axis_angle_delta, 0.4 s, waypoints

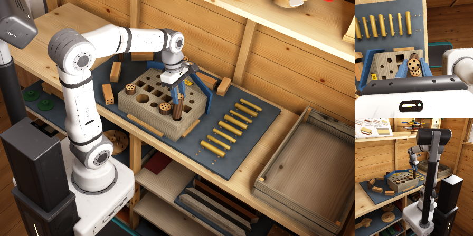R 381 -120 1083, 0 -25 -97, -100 -2 0, 32. Base. Camera -523 -658 2049, 60 36 -71, 58 -81 9

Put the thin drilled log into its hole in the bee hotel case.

position: 0.0 0.0 -1.5; gripper: 0.0
base: 0.0 0.0 0.0
